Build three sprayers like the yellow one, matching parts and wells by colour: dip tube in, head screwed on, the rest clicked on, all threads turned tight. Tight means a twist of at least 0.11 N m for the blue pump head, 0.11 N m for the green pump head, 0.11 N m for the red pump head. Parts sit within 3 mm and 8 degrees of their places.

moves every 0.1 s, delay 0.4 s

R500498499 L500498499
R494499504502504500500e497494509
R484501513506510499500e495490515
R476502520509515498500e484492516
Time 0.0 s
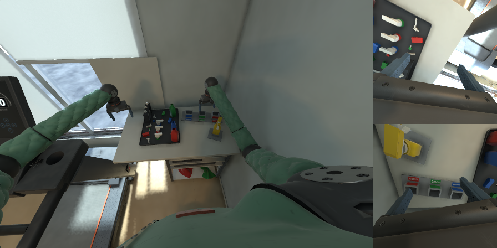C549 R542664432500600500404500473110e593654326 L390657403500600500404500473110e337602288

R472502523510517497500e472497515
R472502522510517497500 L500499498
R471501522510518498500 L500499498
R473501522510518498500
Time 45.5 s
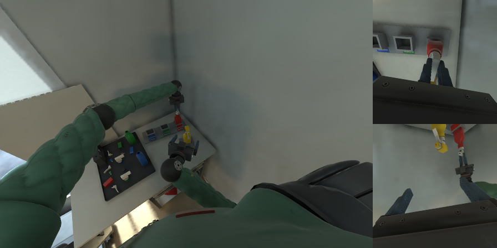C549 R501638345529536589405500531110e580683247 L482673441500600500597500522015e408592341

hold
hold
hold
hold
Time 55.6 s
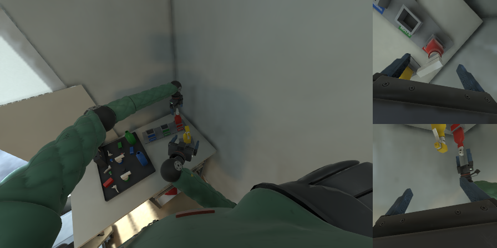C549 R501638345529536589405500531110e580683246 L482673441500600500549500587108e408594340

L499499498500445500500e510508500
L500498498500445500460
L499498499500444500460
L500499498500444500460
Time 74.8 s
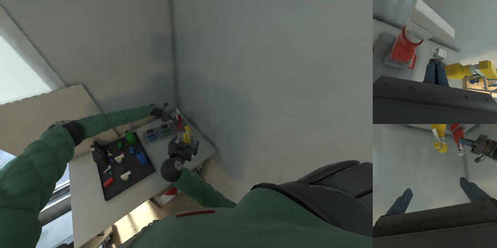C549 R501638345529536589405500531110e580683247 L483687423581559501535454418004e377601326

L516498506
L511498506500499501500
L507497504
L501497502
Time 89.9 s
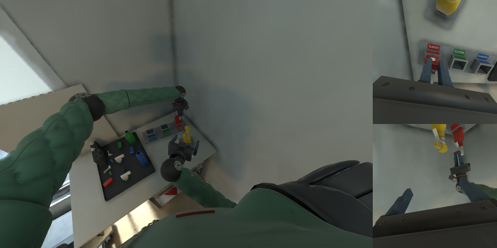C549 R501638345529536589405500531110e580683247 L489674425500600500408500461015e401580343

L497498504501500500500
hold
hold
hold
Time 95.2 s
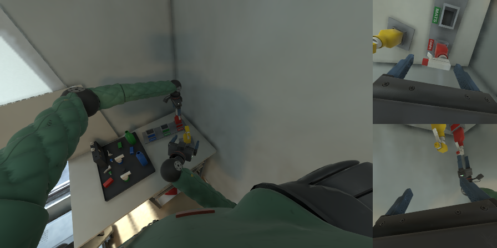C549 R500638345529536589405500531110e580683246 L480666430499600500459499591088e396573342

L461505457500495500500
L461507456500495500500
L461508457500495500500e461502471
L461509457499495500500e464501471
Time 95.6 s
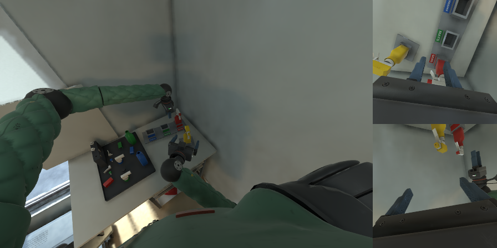C549 R501637345529536589405500531110e581683247 L465665414500600500453500588041e376569334

L462509458499495500500e465502469
L462510458499495500500e465502467
L463510459500495500500
L463511459500495500500
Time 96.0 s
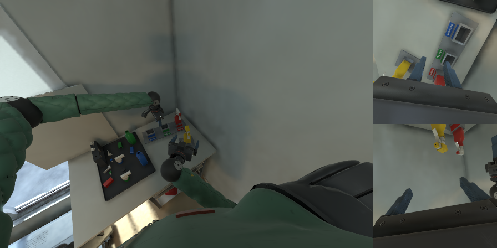C549 R501637345529536589405500531110e581683247 L449668398500600501447499585041e357569322

L463511458499495500500
L464512459499495500500e473503464
L463513458500495501500e473503461
L463513458500495501500e474502460
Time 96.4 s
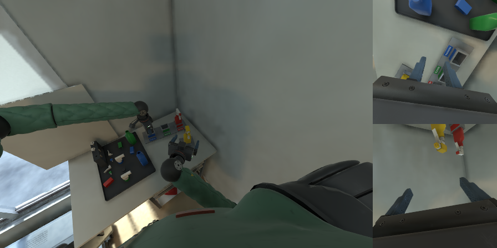C549 R501637345529535589405500531110e581683247 L433672382500600501441500581041e342569309

L464514459500495500500e477504460
L463515459499495500500e478503459
L464515459499495500500e479502458
L465516461500495500500e482503459
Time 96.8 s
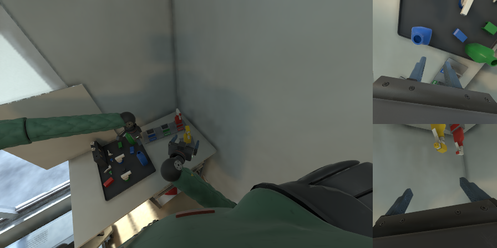C549 R501638345529535589405500531110e581683247 L417678365500600500435500576041e329570292

L465517460500495500500e483502458
L464518460500495501500
L465519460500495501500
L465521460500495500500
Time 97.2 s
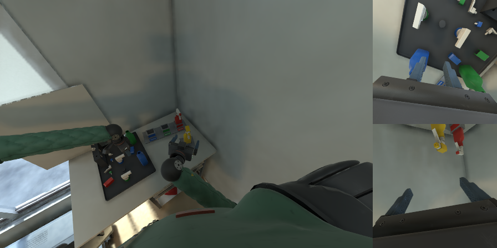C549 R501638346529535589405500531110e581683248 L402684349500600500430500571041e319571275

L467522463500495500500
L469524465500495500500e493500469
L474523472500496500500e496501478
L481523478500496500500
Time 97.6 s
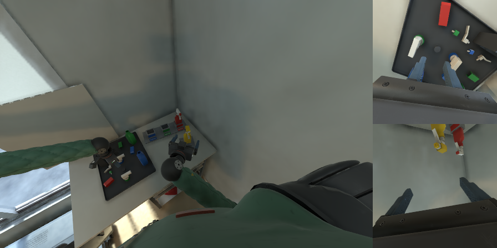C549 R501638346529535589405500531110e582683248 L387692334500600500425500566041e312572257

L488523485500497501500
L494515492
hold
L501499499500500500500
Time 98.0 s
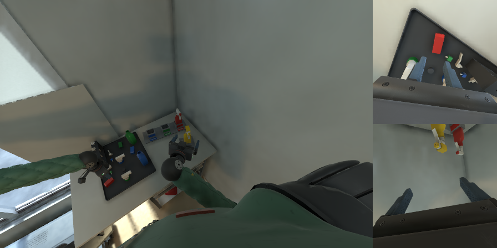C549 R501638346529535589405500531110e582683249 L374702321500600500421500561041e308572243

L502498499
hold
L502506500
L501515500
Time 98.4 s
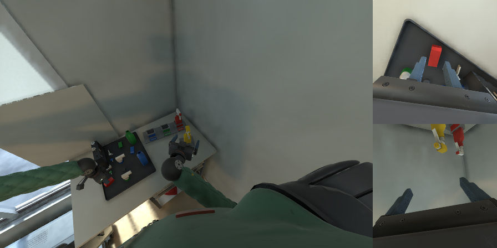C549 R502638346529536589405500531110e582683248 L370709317500600500419500559041e308575241

L501521500
L501521500
L502519500e504509513
L502514499
L502508500
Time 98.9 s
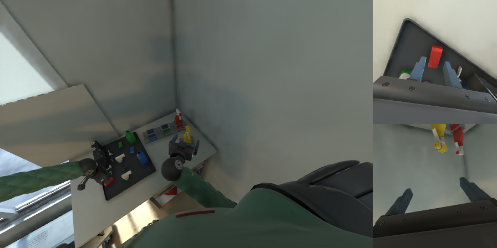C549 R501638346529535589405500531110e582683248 L370712317500600500419500559041e309576242

hold
hold
L501498499500500500477
hold
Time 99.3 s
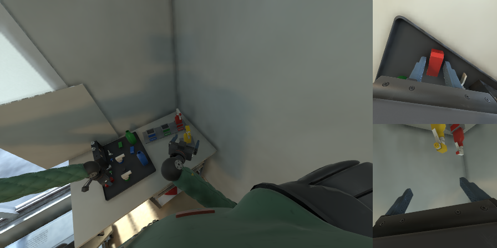C549 R502638346529536589405500531110e582683248 L370720317500600500419500559041e310580246

hold
hold
hold
hold
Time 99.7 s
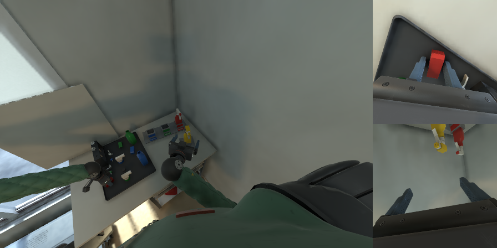C549 R501638346529535589405500531110e582683248 L370721317500600500419500559041e311580246

hold
L501498500500500500504
hold
L502498500
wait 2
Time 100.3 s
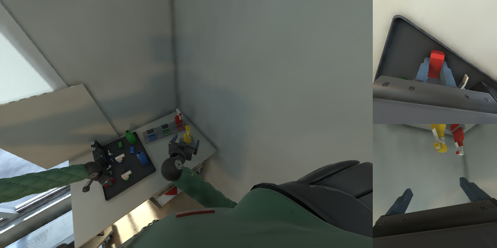C549 R501638346529535589405500531110e582683248 L370721317500600500419500559025e311580246

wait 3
L502480501500503500500
L505461504500508500500
L512449511500513500500
L519449518500517501500e498479510
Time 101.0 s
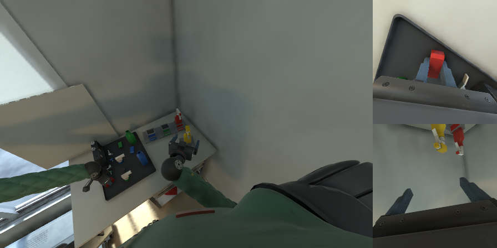C549 R501638346529535589405500531110e582683248 L371721317500600500419500559025e311580247

L525453526500518501500e502483523
L529458532500519500500e505486531
L533464535499519500500e508490538
L534466537500519500500e510491540
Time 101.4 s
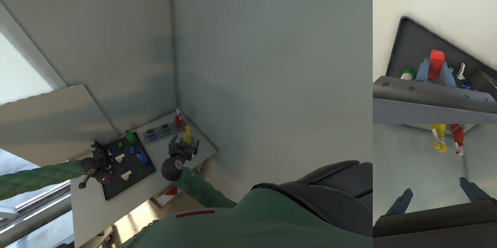C549 R502638346529535589405500531110e582683248 L373709319500600500425500567025e309575244

L536469537500519500500e513492544
L537471538500519500500e515491546
L538473539500519500500e518493548
L538475540500519500500e521491550
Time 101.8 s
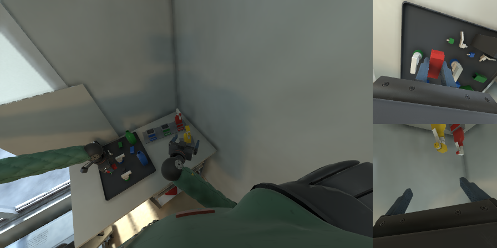C549 R501638346529535589405500531110e582683248 L383692331500600500445500584025e310569255

L538477540500518500500
L538478541500518500500
L538481541501518500500
L539481541501519500500
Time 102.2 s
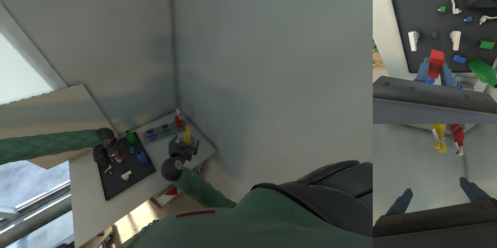C549 R501638346529535589405500531110e582683248 L398681346500600500469500595025e317565272

L539482541501519500500e532494546
L539483541500519500500e534494545
L540484543500519500500e537495545
L539486542500518500500e537499541
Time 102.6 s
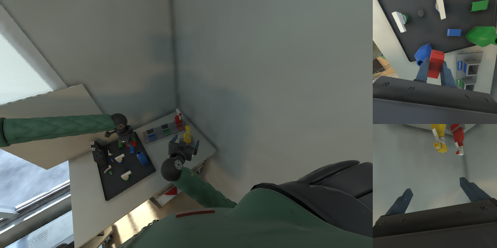C549 R501638346529535589405500531110e581683248 L413672362500600500495500600025e326562290

L539487542501518500500e538499539
L540487542501519500500
L540488542501519500500
L540489542501518500500
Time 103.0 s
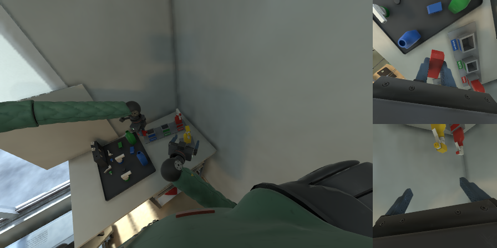C549 R501638345529535589405500531110e581683247 L429666379500600499522501598025e339559308

L539492542500518500500e546505533
L539492542500518500500e549505532
L540493542501519500500e551507531
L540496542501518500500e551511527
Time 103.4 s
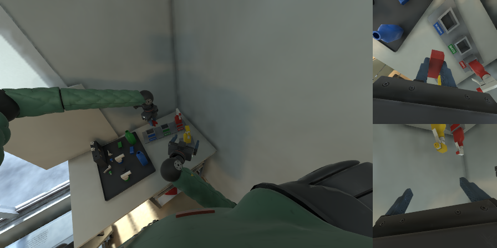C549 R501637345529535589405500531110e580683247 L445661397500600500547500588025e355558322

L540499543501518500500e556514527
L538500542501518500500e557515524
L535505538501517500500e557518521
L530508533501516500500
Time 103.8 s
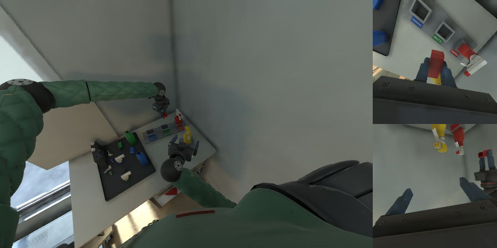C549 R501638345529536589405500531110e581683246 L460660414500600499568500573025e373560334

L522514523501513500500
L515517515501510500500
L506512507501505500500
L500504501501502500500
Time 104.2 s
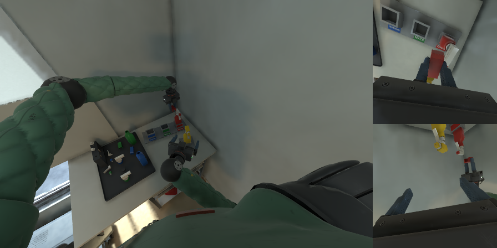C549 R501638345529536589405500531110e580683246 L476660431500600499585500553025e394564343

hold
hold
hold
hold
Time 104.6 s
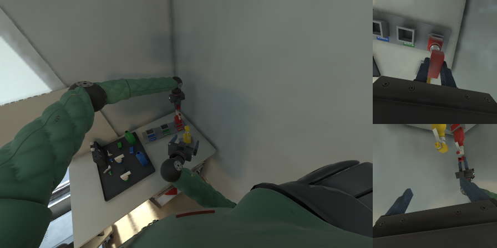C549 R500638345529536589405500531110e579683246 L483666438500600500591500541025e406570346

hold
hold
L498498498
hold
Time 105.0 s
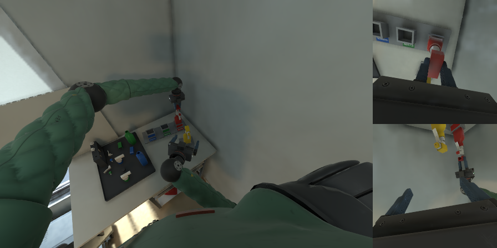C549 R501638345529536589405500531110e580683246 L484666439500600500592500540025e406570346

hold
hold
L499500500501499501500
L498502501501498501500
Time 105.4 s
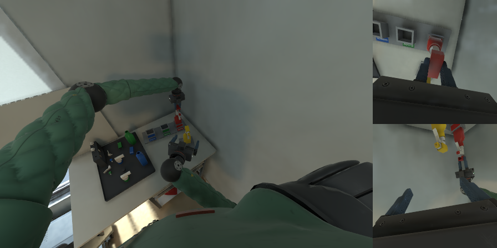C549 R501638345529536589405500531110e580683246 L483666439500600500592500540025e406570346

L498503500501498500500
L499504499
L499505498
L499505498
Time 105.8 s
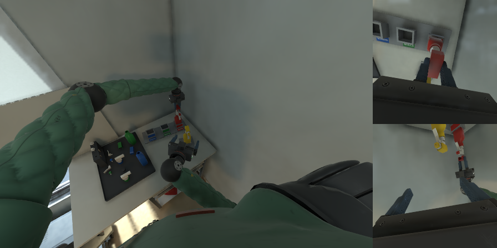C549 R501638345529536589405500531110e580683246 L483666439500600501591500541025e406570346

L499505498
L500506498
hold
hold
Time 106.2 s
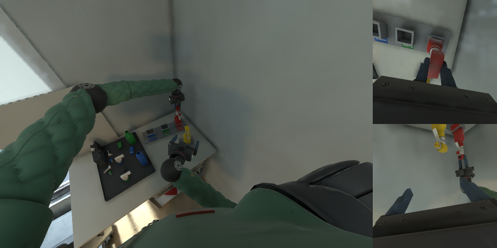C549 R501638345529536589405500531110e580683246 L483669439500600501591500542025e407572346

L499498498
hold
hold
hold
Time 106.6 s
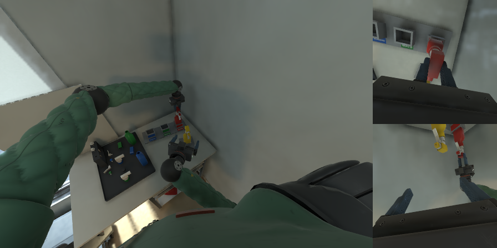C549 R501638345529536589405500531110e580683246 L483671439500600501591500542025e407573345

L500503498e510504502
L500507498e510507501
L500509498
L499510498
L499512498
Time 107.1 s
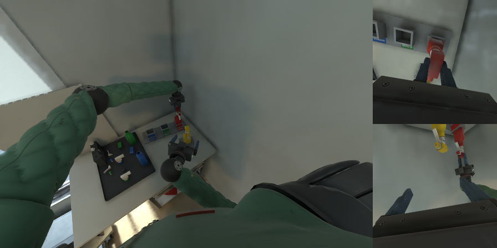C549 R501638345529536589405500531110e580683246 L483671439500600501591500542025e407573345

L499513498
hold
L499514499
hold
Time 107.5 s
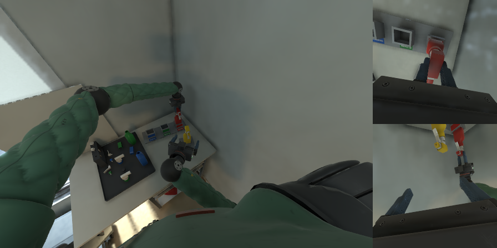C549 R501637345529536589405500531110e580683247 L483674439500600501591500542025e408574346

hold
L499507498
L500501498500500500517
L500499499
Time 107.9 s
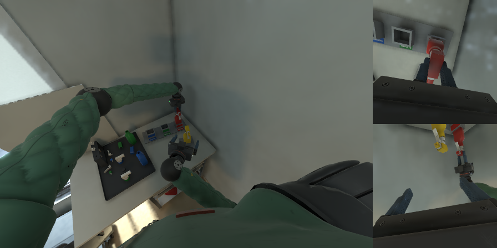C549 R500638346529535589405500531110e580683249 L483674440500600501591500542025e409576347

hold
hold
L499493496
L498481496501497500500
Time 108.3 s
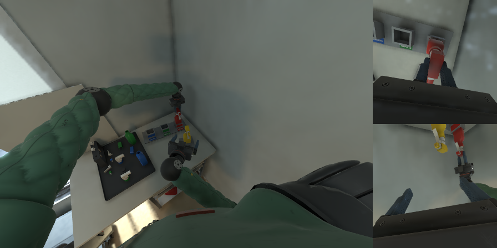C549 R500638346529536589405500531110e580683248 L483674440500600501591500542025e409575346

L496469496500494500500e498485502
L488464494500487500500
L479467489500480500528
L465475483500474500500
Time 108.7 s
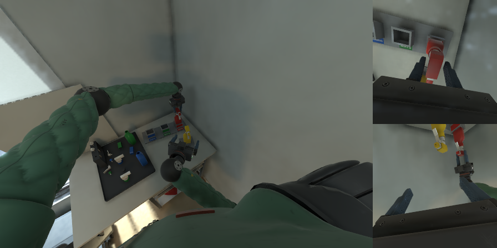C549 R501637344529536589405500531110e580683246 L483674438500600501590500543042e408575345

L455480479500471499500e456487486
L450489476500470499500e455491483
L449495475499470499500e458495482
L449499475499469499500e459498480
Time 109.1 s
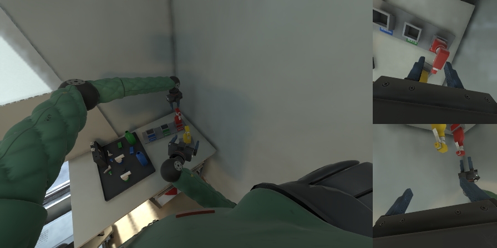C549 R500638345529536589405500531110e580683246 L477661436499600502579500561057e400567345

L450503475499470500500e461501478
L451505475500470500500e463503478
L451506476500470500500e464503476
L450509476500470500500e466505476
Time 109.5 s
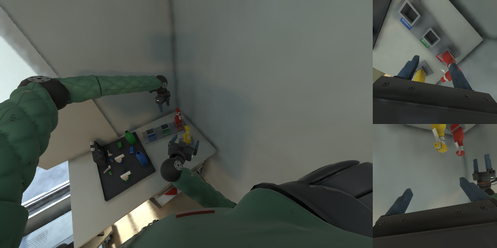C549 R501637345529536589405500531110e580683247 L458657427500600501547499588070e381560338

L450509476499470500500e467505474
L451511476499469500500e470507475
L452512476500469500500e470507473
L452514476500470500500e472508473
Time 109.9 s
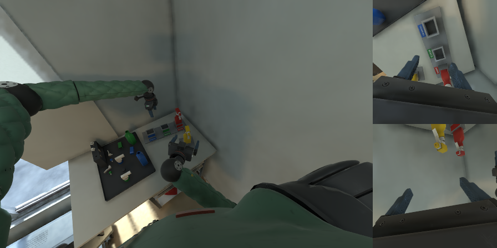C549 R501638345529536589405500531110e581683247 L437660418500600501506499600070e363559328

L452515476500470500500e475509475
L456516478500471500500e479509477
L456519478500470500500e479511475
L461519481500473500500e483512478
